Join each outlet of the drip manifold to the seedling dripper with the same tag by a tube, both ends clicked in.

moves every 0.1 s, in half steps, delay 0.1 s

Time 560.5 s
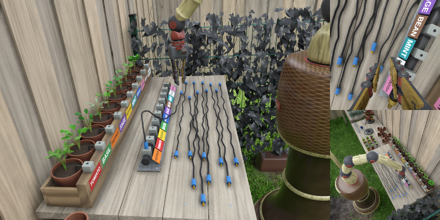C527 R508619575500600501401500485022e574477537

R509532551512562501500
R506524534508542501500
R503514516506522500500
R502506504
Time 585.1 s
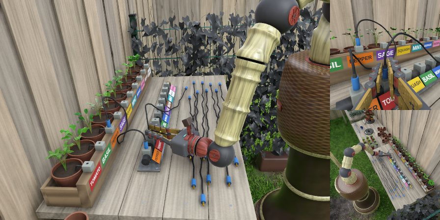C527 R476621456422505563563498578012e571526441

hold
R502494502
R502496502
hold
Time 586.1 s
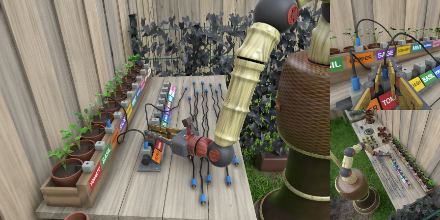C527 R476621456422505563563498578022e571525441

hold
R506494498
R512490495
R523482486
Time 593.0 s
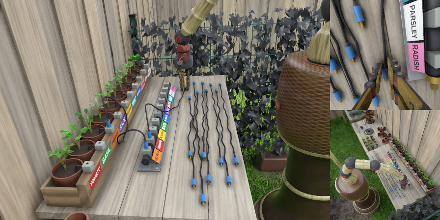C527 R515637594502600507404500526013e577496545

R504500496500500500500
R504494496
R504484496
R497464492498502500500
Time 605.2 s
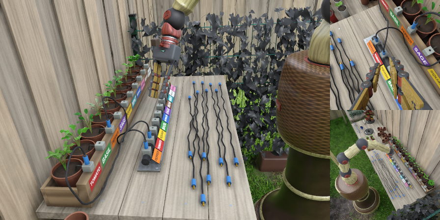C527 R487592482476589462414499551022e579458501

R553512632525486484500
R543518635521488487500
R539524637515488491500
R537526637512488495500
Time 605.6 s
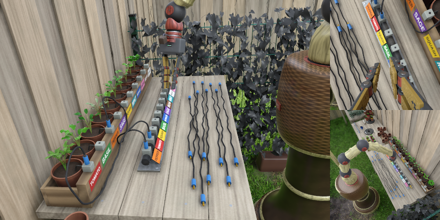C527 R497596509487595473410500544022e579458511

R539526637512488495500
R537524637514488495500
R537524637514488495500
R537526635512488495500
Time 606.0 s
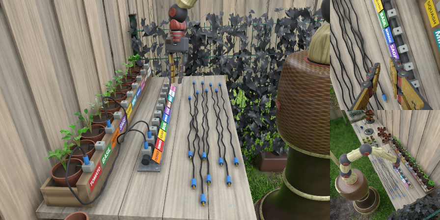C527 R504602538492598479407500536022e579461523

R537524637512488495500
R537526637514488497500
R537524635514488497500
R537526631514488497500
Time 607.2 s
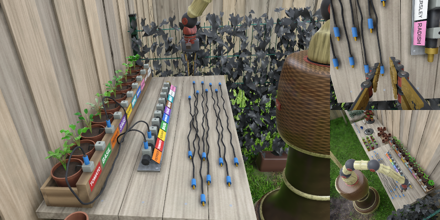C527 R527621611501600503401500511022e583480556

R519524545508494501500
R512518525506496500500
R505508510
hold
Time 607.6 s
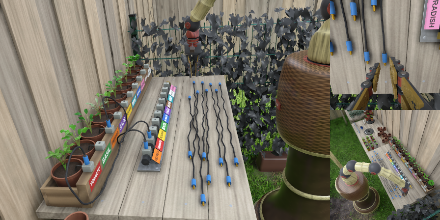C527 R529626617500600506400500509022e583484559

hold
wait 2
R502498496
R502498494
hold
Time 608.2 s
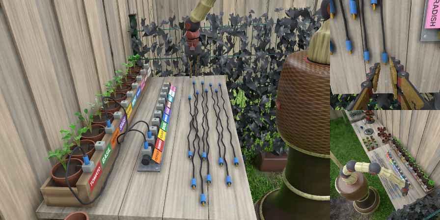C527 R529626617500600507400500509022e583484559

Re498518500
R500496498
hold
R500498496
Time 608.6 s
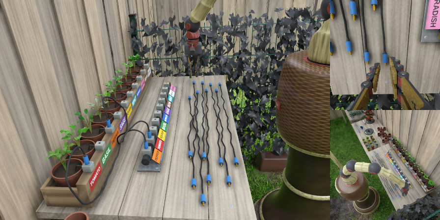C527 R529626617500600507400500509022e583484559

R501506490
R501518482
R502532476
R500538474
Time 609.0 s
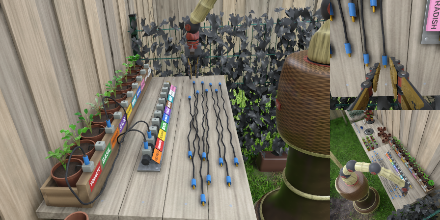C527 R529629615501600507400500509022e582486558

R501534480
R501524490
R502512496
R502504498
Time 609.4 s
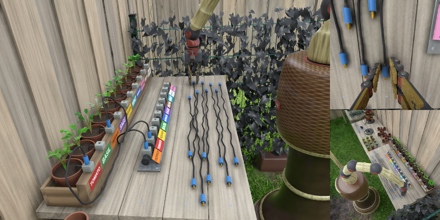C527 R529636612501600507400500509022e580490558

hold
hold
R502500498500498498478
hold
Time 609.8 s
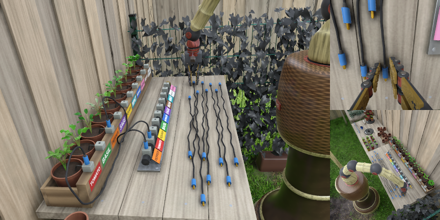C527 R529636612500600507400500508022e580490559

hold
hold
hold
hold
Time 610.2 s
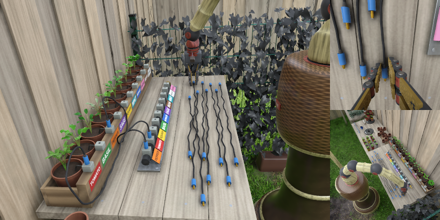C527 R528637612501600506400500508013e580490559

hold
hold
hold
hold
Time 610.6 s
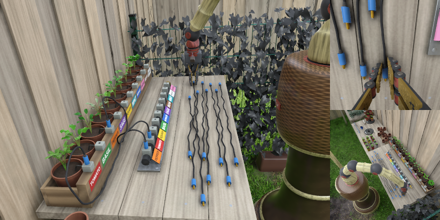C527 R529637612501600507400500508012e580490559

R504496498
R504488498500502500500
R502476496498506500500
R496462496494514502500
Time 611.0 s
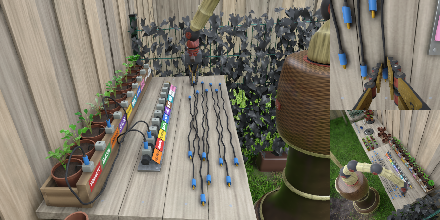C527 R529636612501600506400500509012e581489558

R492458493488526503500
R489460491480542505500
R485468487473554508500
R479472487471564512500
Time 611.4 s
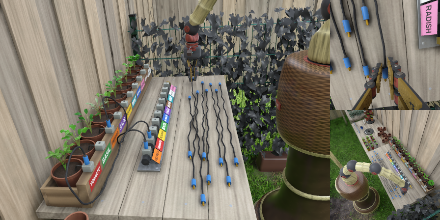C527 R527628610499600496405500531012e582486561

R479476487471568518500
R479476485472570522500
R479476485472566528500
R477476484471556536500
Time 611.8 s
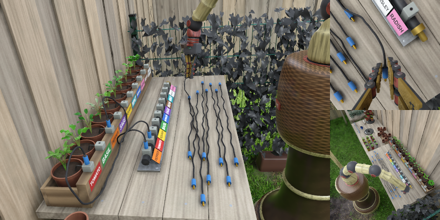C527 R522624608480596481431500572012e588485564

R479480485469544546500
R477478486464528556500
R477478486463516566500
R475476488465510572500
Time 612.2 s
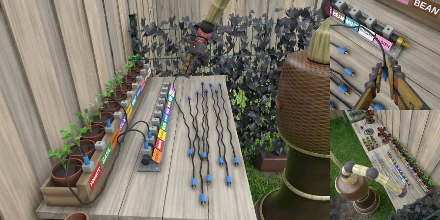C527 R517620605444577469453500588012e597490570

R477476486467508574500
R475474486467508572500
R471476482469508566500
R463482479476506555500
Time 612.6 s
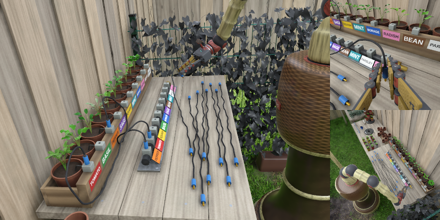C527 R511615603414532460458500591012e601510578

R456490475485504541500
R446498470492502524500
R442502468495502510500
R448502472
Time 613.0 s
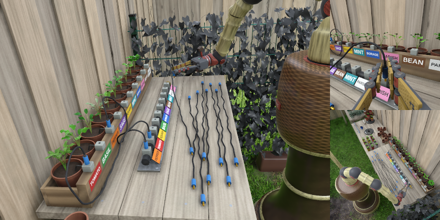C527 R500614598409506460460499592012e594523576

R461500479
R477500486
R489498491
Re500518494
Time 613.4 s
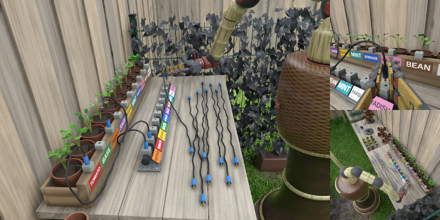C527 R493615594408505460460499592012e591524574

hold
hold
R502502498
R502506498
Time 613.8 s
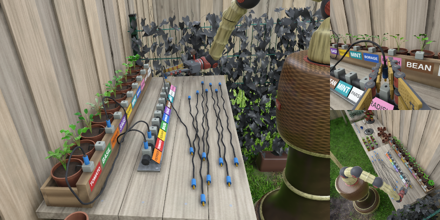C527 R492615594408505460460499592012e591525574

R502512498
R504514500
R504514498
R504514496
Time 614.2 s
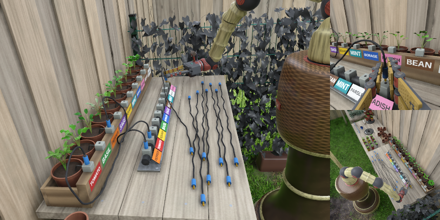C527 R493618595408505460460499592012e591528574

R502512496502500498500
R502512494
R502512494
hold
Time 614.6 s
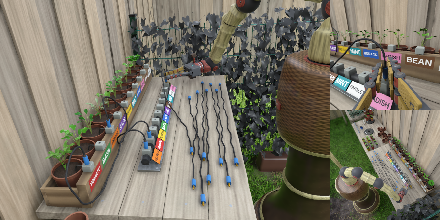C527 R493620594408505460460498592012e590530574

hold
hold
R504516494
R505526492
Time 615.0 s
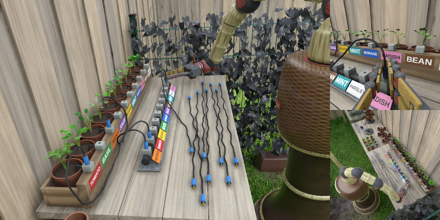C527 R493620594408505460460498592012e590530574

R507534490498502496500
R507540490
hold
R507534488
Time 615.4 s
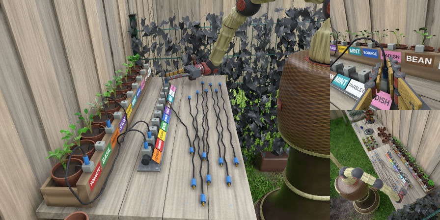C527 R493622595408503461461498592012e590534575

R507530488501500490500
R507528490
R505514492500500494500
R504502496500500498500
R502494498
R502490498500500500500
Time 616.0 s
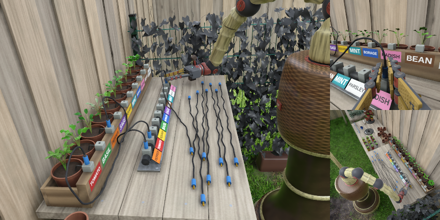C527 R493622595408503460460498592012e590533575

R502492498
R504494498
R504494498500500500500
hold
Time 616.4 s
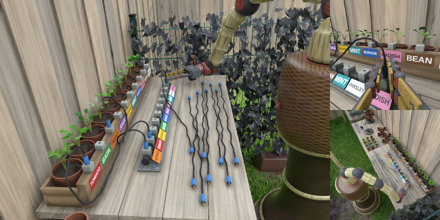C527 R493622595408503460460498592012e590532575

hold
R504494498500500500510
hold
hold
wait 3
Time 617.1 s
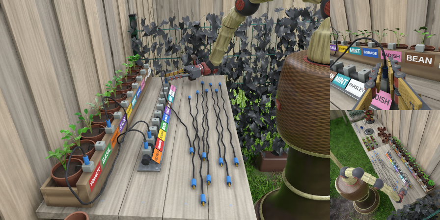C527 R493621595408503460460498592016e591532575

R500498496
hold
R504496498
R512492503
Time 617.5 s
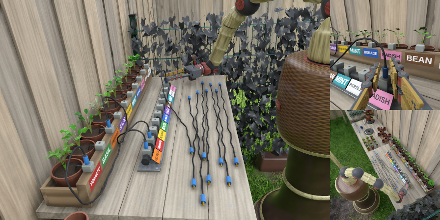C527 R493622595408503460460498592022e591532575

R526482508
R541468513
R549456509502494496500
R552452496507484486500
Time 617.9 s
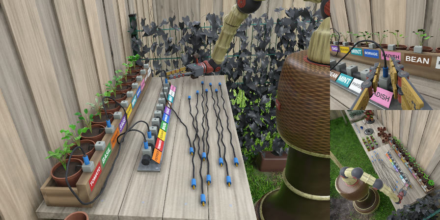C527 R499618597408503460460498592022e595526577

R544454469514468475500
R530462440522452465500
R516470415531442458500e470420466
R509476400541434455500
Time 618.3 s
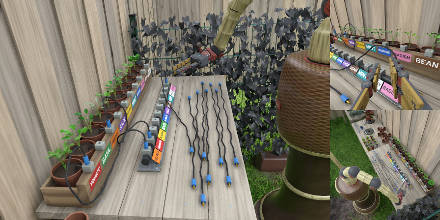C527 R507610589423526441439498579022e595507573

R509478396549430457500
R509480396555428462500
R509478398560430470500
R507478398562430478500
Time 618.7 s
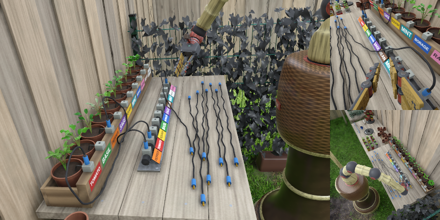C527 R509607568469566431409499541022e584488556

R507478396559426488500
R507484394555424494500
R505490390546420501500
R504498386534414506500
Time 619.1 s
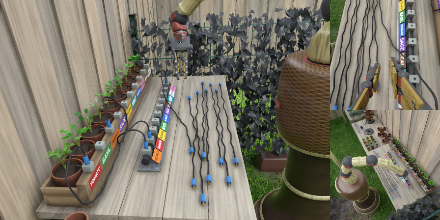C527 R510604547504591458401499489022e578473532

R504506382522410507500
R504510380515406509500
R506512380511406511500
R506510380507406511500
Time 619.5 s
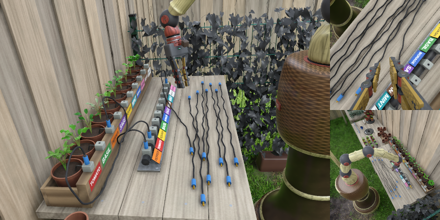C527 R510606522518597482429500430022e575470512

R506510380505408510500
R504512380503408512500
R502512382501408514500
R502510382497408514500
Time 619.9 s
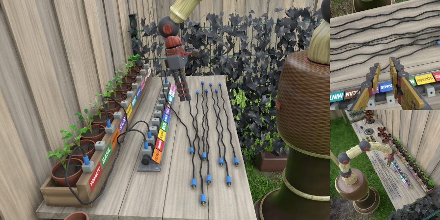C527 R511609496517599499489501401022e576468494

R504514386495408514500
R503516390493408514500
R505522398491408511500
R502526406489406511500
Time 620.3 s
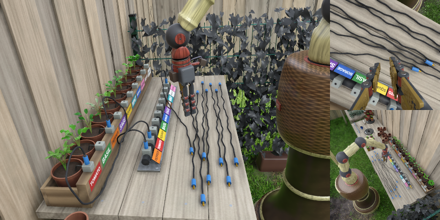C527 R511613472506600505554501416022e579468480

R502532414487408509500
R501536420485412507500
R503536432486424505500
R504532448488440503500
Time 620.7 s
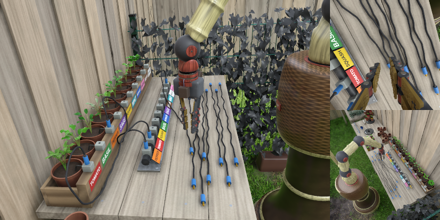C527 R511620454500600498594500467022e577472473

R502524468492458501500
R501516486496478502500
R500506496496492502500
hold
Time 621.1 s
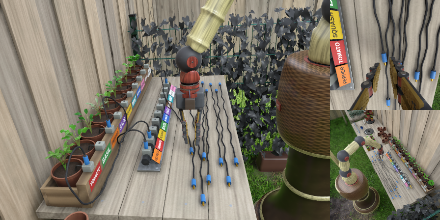C527 R511626447499600494600500493022e576476471

hold
hold
hold
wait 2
R502496504
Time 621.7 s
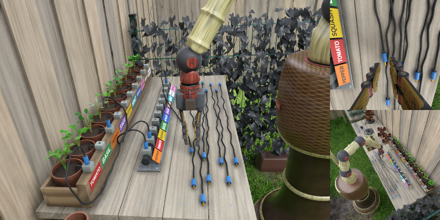C527 R511626447499600493600500493022e576476472

hold
hold
hold
R501508510500496500500
R501518520500490500500
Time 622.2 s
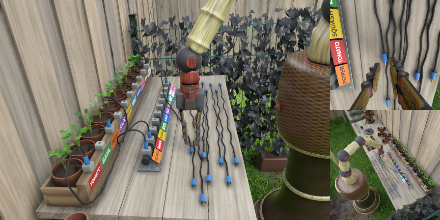C527 R511626447499600493600500493022e575476472

R500530526500488500500
R498532524500490500500
R501528518
R501516510
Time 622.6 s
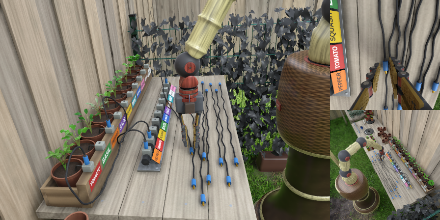C527 R511633452501600493600499501022e572481474

R494504504500506502500
R488500501500512502500
R484498503500514500500
R484498503500512500500
